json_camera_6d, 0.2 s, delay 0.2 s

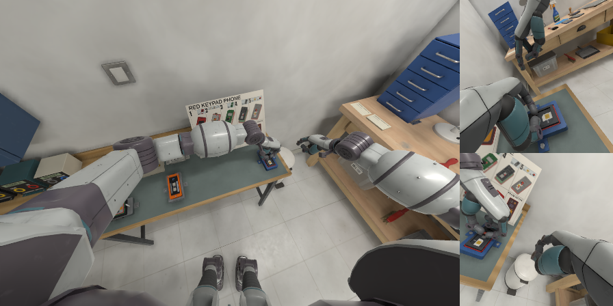R 404 9 793, 0 57 82, -14 -82 56, 0, tips 44 96 117, 40 136 150, 7 50 80. L 215 24 856, 4 63 78, -91 35 -24, 0, tips 24 -45 134, 27 -71 136, 9 -54 88. Base. Head 2 56. Camera 758, 0 -56 -83
{"right": {"position": [0.404, 0.009, 0.793], "rotation": [-0.990, 0.112, -0.082, -0.139, -0.817, 0.559], "gripper": 0.000, "thumb": [0.044, 0.096, 0.117], "index": [0.040, 0.136, 0.150], "middle": [0.007, 0.050, 0.080]}, "left": {"position": [0.215, 0.024, 0.856], "rotation": [0.423, 0.697, -0.579, -0.905, 0.351, -0.240], "gripper": 0.000, "thumb": [0.024, -0.045, 0.134], "index": [0.027, -0.071, 0.136], "middle": [0.009, -0.054, 0.088]}, "base": [0.000, 0.000, 0.000], "head": [0.034, 0.977]}

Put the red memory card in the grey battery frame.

{"right": {"position": [0.404, 0.009, 0.793], "rotation": [-0.990, 0.112, -0.082, -0.139, -0.817, 0.559], "gripper": 0.000, "thumb": [0.044, 0.096, 0.117], "index": [0.040, 0.135, 0.150], "middle": [0.007, 0.050, 0.080]}, "left": {"position": [0.214, 0.028, 0.863], "rotation": [0.439, 0.691, -0.575, -0.898, 0.364, -0.249], "gripper": 0.000, "thumb": [0.024, -0.047, 0.133], "index": [0.027, -0.069, 0.135], "middle": [0.009, -0.054, 0.088]}, "base": [0.000, 0.000, 0.000], "head": [0.032, 0.977]}
